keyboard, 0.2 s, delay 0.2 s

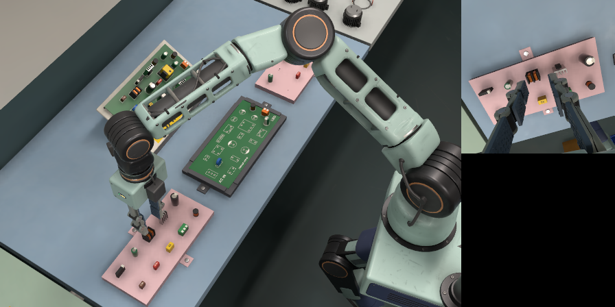R -171 1073 610, 1 100 0, 58 0 82, 36. Base. Camera 1158, 0 81 59, 100 0 0

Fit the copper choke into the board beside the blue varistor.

> a1 f2
